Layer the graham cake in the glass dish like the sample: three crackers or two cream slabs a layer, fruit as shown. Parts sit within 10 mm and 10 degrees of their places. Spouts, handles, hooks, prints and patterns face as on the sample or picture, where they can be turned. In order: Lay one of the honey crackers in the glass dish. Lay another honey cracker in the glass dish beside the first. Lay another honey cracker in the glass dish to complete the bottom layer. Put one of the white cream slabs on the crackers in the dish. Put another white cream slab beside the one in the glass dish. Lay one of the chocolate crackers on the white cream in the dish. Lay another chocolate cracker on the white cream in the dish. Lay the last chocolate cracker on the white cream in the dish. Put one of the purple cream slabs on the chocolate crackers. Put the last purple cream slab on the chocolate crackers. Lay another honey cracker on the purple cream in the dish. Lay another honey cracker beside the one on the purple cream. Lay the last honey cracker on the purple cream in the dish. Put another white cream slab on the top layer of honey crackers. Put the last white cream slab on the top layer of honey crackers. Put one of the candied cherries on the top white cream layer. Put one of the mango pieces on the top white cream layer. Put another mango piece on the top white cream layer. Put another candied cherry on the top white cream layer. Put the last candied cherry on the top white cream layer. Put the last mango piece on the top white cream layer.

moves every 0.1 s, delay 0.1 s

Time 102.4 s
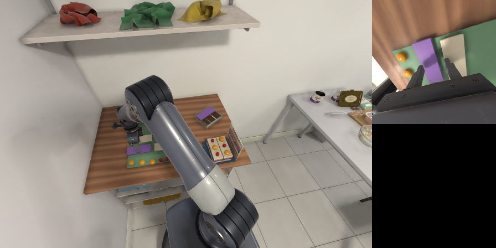C550 R439683360503599487481513597054e481566323 E484550

R502496490510500502500
R501498496
hold
hold
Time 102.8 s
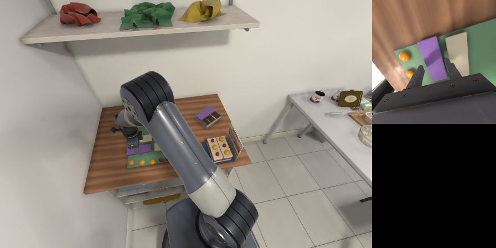C550 R440682357500600500480500598054e482560317 E484550

R502502500
R502506500
R501510500
R501510500
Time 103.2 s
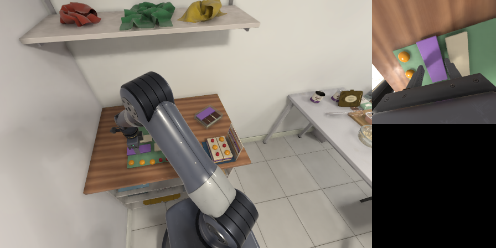C550 R440683357500600500481500598054e481561318 E484550

R501506500
hold
hold
R501499499500501501497
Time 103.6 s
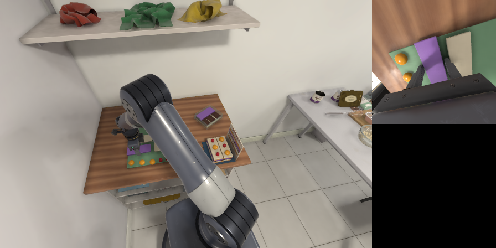C550 R440686357500600500481500598054e480563319 E484550

R501499499500501501496
R501499500500500500500
R501499500500500500497
hold
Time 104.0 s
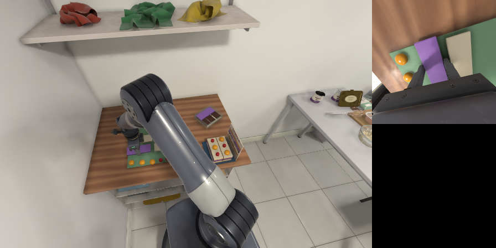C550 R440686357500600500481500598048e480563319 E484550

R501500499500500500497
hold
hold
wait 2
R502486500
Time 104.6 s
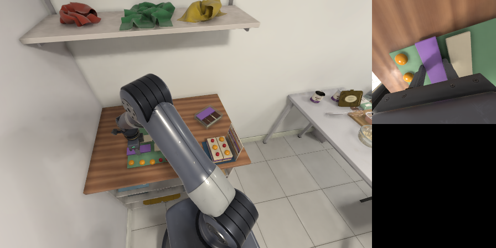C550 R440686357500600500481500598046e480563319 E484550

R505472501500499500500
R518471509501497500500
R534478517501494500500
R547487525500492500500
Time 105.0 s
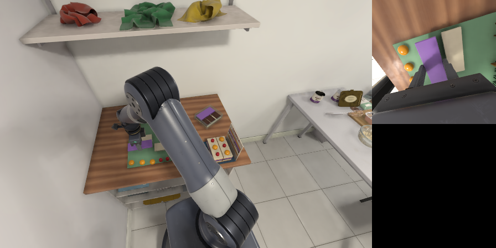C550 R445677360500600501478499598046e485557317 E484550

R555494529500491500500
R557498531500491500500
R558498531500490499500
R558498531500490499500
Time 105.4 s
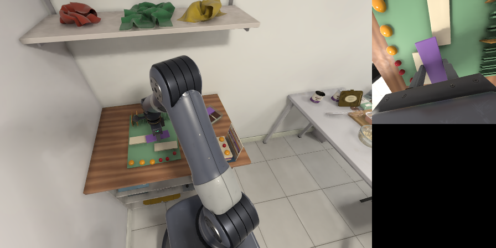C550 R471675374500600500463500593046e501553324 E484550

R558498531501490500500
R558498532501490500500
R557497531500490499500
R558497531500490499500
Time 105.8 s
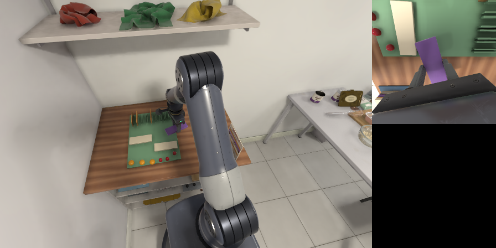C550 R493674386499600500451500587046e511554329 E484550

R557498531501491499500
R557499531501491500500
R557499530500492500500
R556501530500494499500
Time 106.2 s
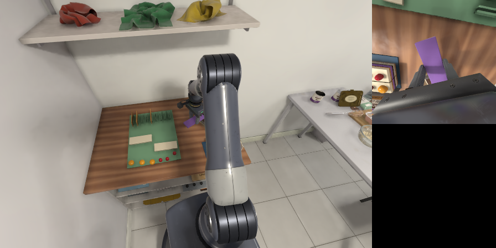C550 R518674400499600500439500579046e523558336 E484550

R554502529501496499500
R543503523
R531502515
R516501508
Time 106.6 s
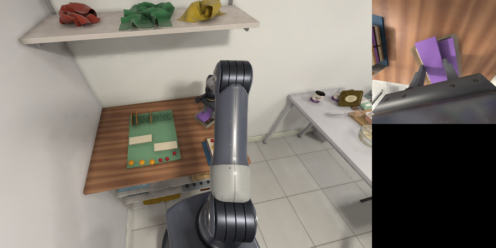C550 R538675412500600500435500576046e535565343 E484550

hold
hold
hold
hold
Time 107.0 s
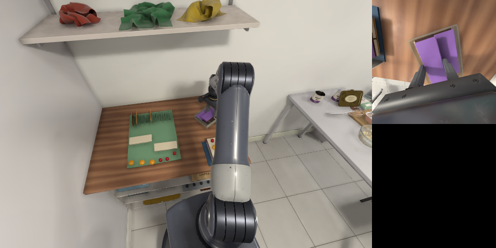C550 R541675413500600500435500576046e537567344 E484550

hold
R499499498
hold
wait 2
R500504500
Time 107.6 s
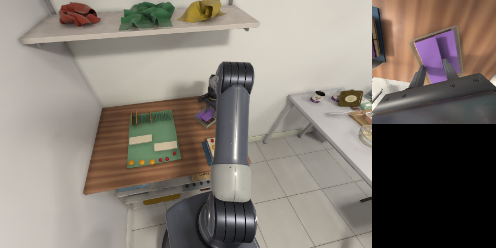C550 R541675413500600500435500576046e537567344 E484550

R500509500
R500510500
R500508499500500500507
R500504499
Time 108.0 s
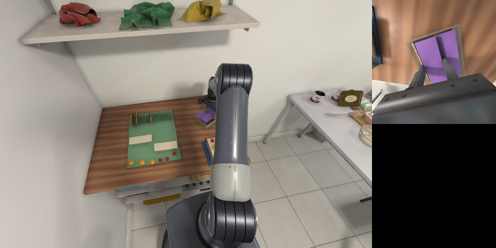C550 R541679413500600500435500576046e537569345 E484550

hold
hold
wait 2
R501499499500500500471
hold
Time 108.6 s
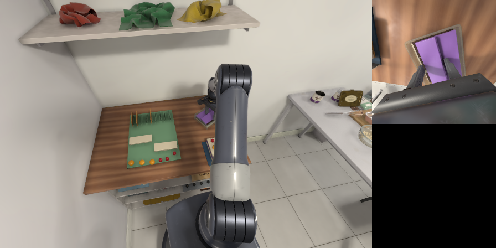C550 R540680413500600500435500576053e537569346 E484550

R500499499
hold
hold
hold
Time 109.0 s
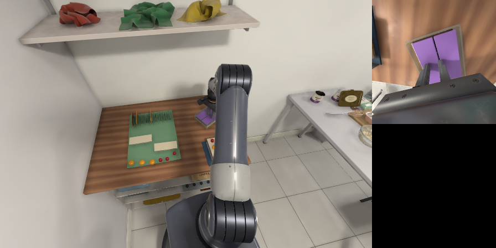C550 R541680413500600500435500576024e537569346 E484550

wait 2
R497489499500503500500
R490479499500508501491
R475482499501518501500
R460492499501528502500
